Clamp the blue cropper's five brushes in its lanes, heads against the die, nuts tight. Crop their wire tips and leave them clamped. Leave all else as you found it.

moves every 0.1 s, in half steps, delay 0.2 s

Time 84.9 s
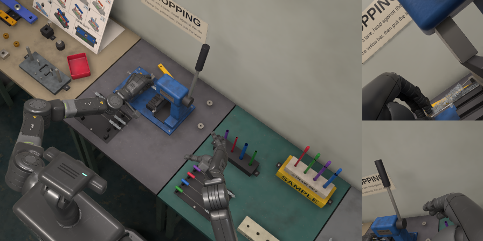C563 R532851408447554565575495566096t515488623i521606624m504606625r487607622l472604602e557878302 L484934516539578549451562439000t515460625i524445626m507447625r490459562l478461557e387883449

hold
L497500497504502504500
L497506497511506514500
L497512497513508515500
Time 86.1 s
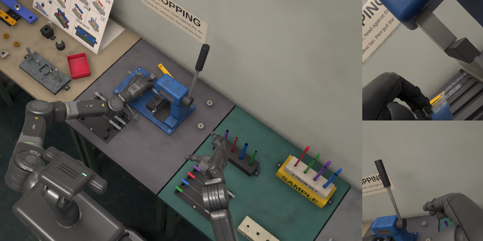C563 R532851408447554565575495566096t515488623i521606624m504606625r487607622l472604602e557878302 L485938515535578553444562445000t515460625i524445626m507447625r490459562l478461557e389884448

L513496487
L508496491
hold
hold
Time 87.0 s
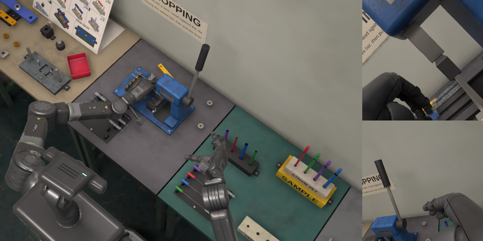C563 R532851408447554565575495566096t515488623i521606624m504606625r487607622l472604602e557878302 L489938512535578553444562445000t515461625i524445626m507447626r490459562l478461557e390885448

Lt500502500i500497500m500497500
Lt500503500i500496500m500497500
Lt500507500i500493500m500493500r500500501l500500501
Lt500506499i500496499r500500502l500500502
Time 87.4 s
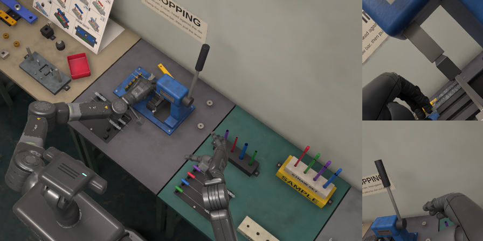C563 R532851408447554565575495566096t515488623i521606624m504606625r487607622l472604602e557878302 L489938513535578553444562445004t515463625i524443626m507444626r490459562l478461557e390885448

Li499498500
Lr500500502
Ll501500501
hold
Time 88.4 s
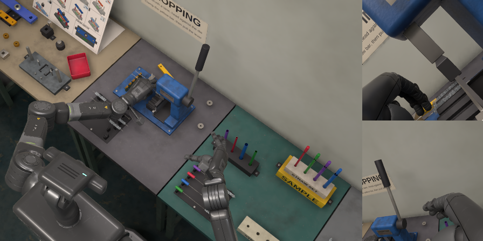C563 R532851408447554565575495566096t515488623i521606624m504606625r487607622l472604602e557878302 L489937512535578552444562445016t515469624i523438626m507438626r490459566l479461559e389885448

L483472483e473478510
L466476466
L446482452
L432492438
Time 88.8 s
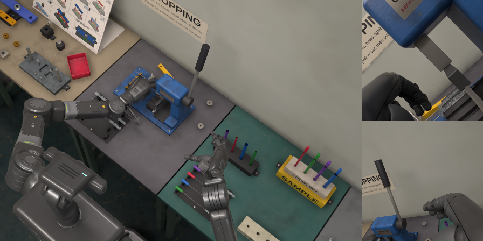C563 R532852408446554565575495566096t515488623i521606624m504606625r487607622l472604602e557878302 L485933508535578553444562445016t515469624i523438626m506438625r490459566l479461559e384881450

L425496434e422480485
L422500434497500500500
L422502440496498499500
L418506441494498497500
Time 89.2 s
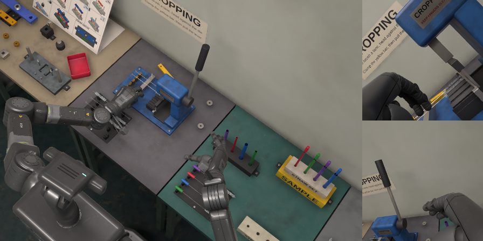C563 R532851408447554565575495566096t515488623i521606624m504606625r487607622l472604602e557878302 L469932495535578552444562445016t515469624i523438626m506438625r490459566l479461559e367877447

L416506445491498497500
L415506447490496496500
L419510451490496496500
L430514459490496496500e459466482
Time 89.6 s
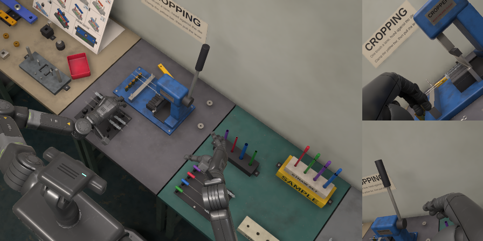C563 R532851408447554565575495566096t515488623i521606624m504606625r487607622l472604602e557878302 L452933483535580549447560440016t515469624i523438626m506438625r490459566l479461559e352871441

L450518471
L472522480
L490522490
L500510497
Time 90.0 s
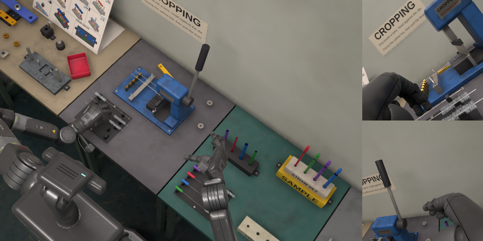C563 R531851408447554565575495566096t515488623i521606624m504606625r487607622l472604602e557878302 L440937477536581546449558437016t515469624i523438626m506438625r490459566l479461559e346867438

L501502499
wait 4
L501500501
hold
L501498501499500499500
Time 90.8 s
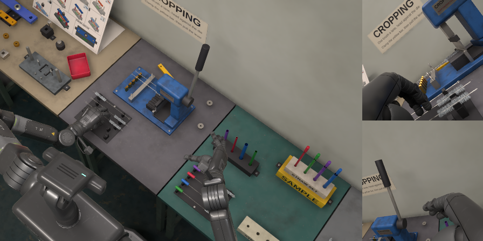C563 R531851408447554565575495566096t515488623i521606624m504606625r487607622l472604602e557878302 L440939476536581546449558437016t515469624i523438626m506438625r490459566l479461559e346868438

hold
hold
L504508504t500498500i500504499m500502500
L507516510t500496500i500506499m500504500
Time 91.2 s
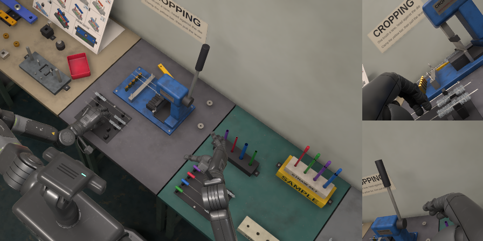C563 R531851408447554565575495566096t515488623i521606624m504606625r487607622l472604602e557878302 L440939476537581545449558436016t515469624i523438626m506438625r490459566l479461559e346868438

L507514507t500496500i500505500
L504506504t500496500i500504500m500504500
Lt500496500i500504500m500504500
Lt500496500i500505500m500504500
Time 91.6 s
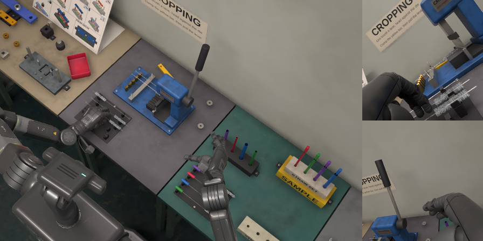C563 R531851408447554565575495566096t515488623i521606624m504606625r487607622l472604602e557878302 L441941478537581545449558436008t515465624i523443625m506442625r490459566l479461559e348870438

Lt500496500i500504500m500504500
Lt500496500i500503500m500504500
L500496500t500498499i500502499m501500500
L500488500t500497499m500499500r500500498l500500499
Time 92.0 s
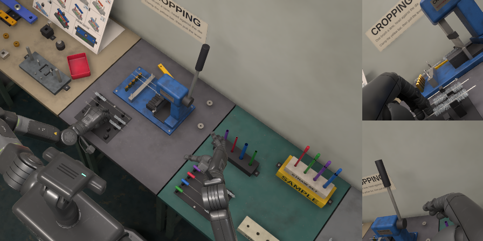C563 R531851408447554565575495566096t515488623i521606624m504606625r487607622l472604602e557878302 L441941478537581545449558436000t515462625i524447626m506446625r490459566l479461559e348870438

L501476501m500499499l500500498
L511464508t500498499r500500497
L523458520501498501500t501497499m500502499l500500498
L544464538
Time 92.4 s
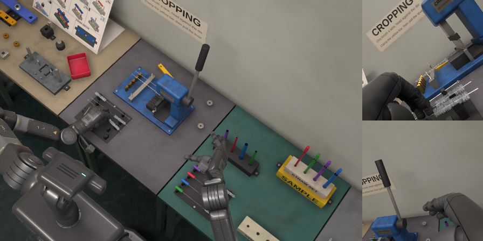C563 R531851408447554565575495566096t515488623i521606624m504606625r487607622l472604602e557878302 L442938478537581545449558436000t515461624i524448625m506445625r490459564l479461558e347868439

L561470552
L570474560e548516528
L570474563e554512531
L570478563
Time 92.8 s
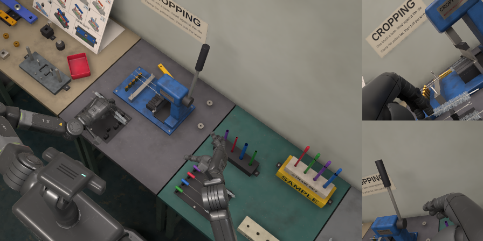C563 R531851408447554565575495566096t515488623i521606624m504606625r487607622l472604602e557878302 L452931487536581546450558436000t515461624i524448625m506446625r490460563l478461557e354870443

L570484560501500499500
L571490562504500496500
L567500560504500496500
L560518553504500499500e571528514
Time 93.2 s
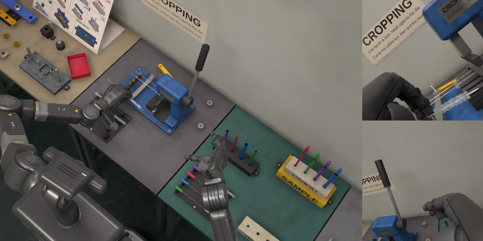C563 R532851408447554565575495566096t515488623i521606624m504606625r487607622l472604602e557878302 L467928501536581546450559437000t515461624i524448625m506446625r490460563l478461557e367875448

L551530542504500499500e567528507
L535530524
L520522511
L506512503
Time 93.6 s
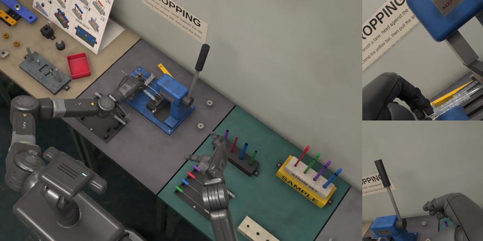C563 R532851408447554565575495566096t515488623i521606624m504606625r487607622l472604602e557878302 L479932511538579548451561438000t515461624i524448625m506446625r490460563l478461557e380880449

hold
hold
hold
hold
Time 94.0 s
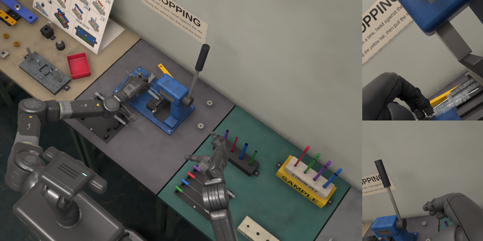C563 R532851408447554565575495566096t515488623i521606624m504606625r487607622l472604602e557878302 L481934512538579548451561438000t515461624i524448625m506446625r490460563l478461557e382882449

hold
hold
L497496497
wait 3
L500504500496494496500
L501510499496488493500
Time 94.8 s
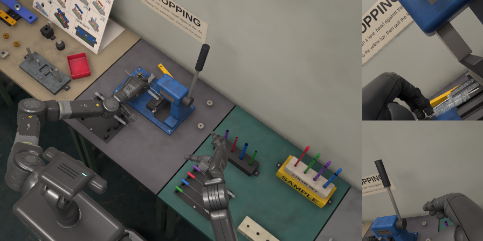C563 R532851408447554565575495566096t515488623i521606624m504606625r487607622l472604602e557878302 L481934512538579548451561438000t515461624i524448625m506446625r490460563l478461557e382882449

L501514499497490494500
L500514497
L499510499
L501504496
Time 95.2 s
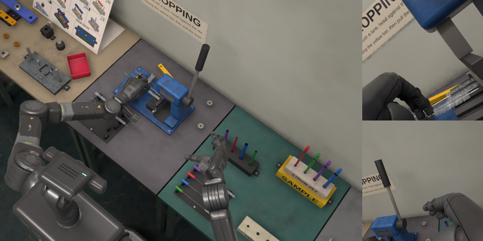C563 R532851408447554565575495566096t515488623i521606624m504606625r487607622l472604602e557878302 L481937512538579549457561434000t515461624i524448625m506446625r490460563l478461557e384885447

L506500494
L510498490
L514498486
L515498484
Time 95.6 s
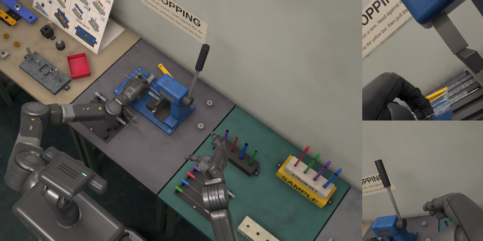C563 R532851408447554565575495566096t515488623i521606624m504606625r487607622l472604602e557878302 L482938511538579549457561434000t515461624i524448625m506446625r490460563l478461557e385885447

L514496489
L510496490
L506496494
hold
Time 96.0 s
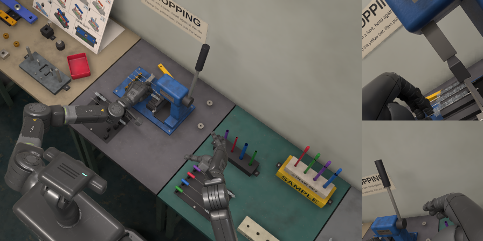C563 R532851408447554565575495566096t515488623i521606624m504606625r487607622l472604602e557878302 L485938509538579549457561434000t515461624i524448625m506446625r490460563l478461557e386886447

hold
Lt501499500m500501500
L500498497t500499500i500499500m500501500
Lt500501500m500499500
Lt500502500i500498500m500498500
Lt500503500i500497500m500497500
Lt500503500i500496500m500496500
